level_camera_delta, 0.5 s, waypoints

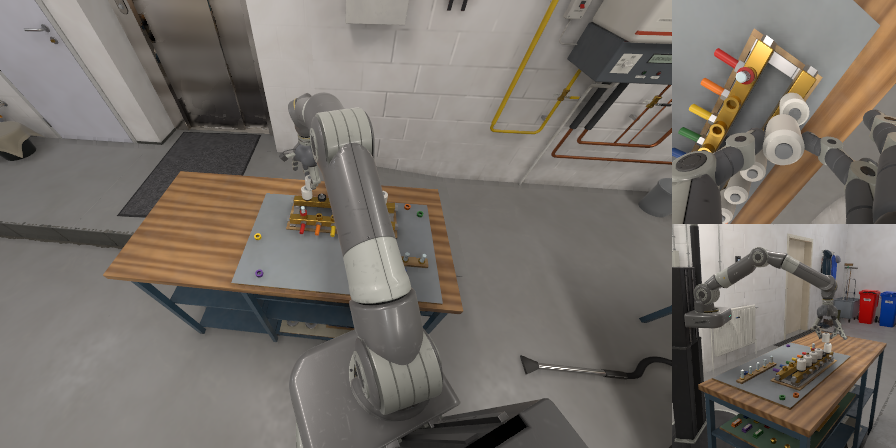R -100 673 775, -2 100 3, -41 -4 91, 36, tips 0 -31 175, 30 95 176, 0 28 177, -30 102 174. Base. Head -22 51. Camera 861, 0 77 63, 100 0 0

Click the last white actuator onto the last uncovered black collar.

R541551503498500500485t500522493i500500500m500467487r500506495 B500500500
